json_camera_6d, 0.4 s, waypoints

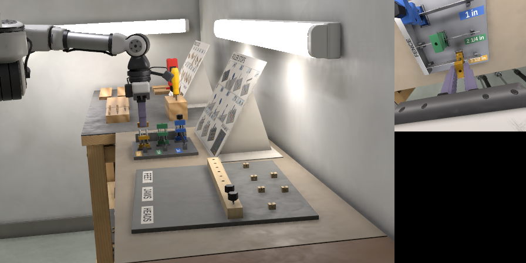R -159 -28 1656, 5 98 21, 13 20 -97, 15. Base. Camera 404, -5 -98 -21
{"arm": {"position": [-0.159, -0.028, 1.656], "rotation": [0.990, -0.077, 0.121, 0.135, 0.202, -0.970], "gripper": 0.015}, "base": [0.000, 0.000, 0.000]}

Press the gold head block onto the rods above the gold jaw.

{"arm": {"position": [-0.159, -0.017, 1.657], "rotation": [0.991, -0.075, 0.113, 0.126, 0.202, -0.971], "gripper": 0.000}, "base": [0.000, 0.000, 0.000]}
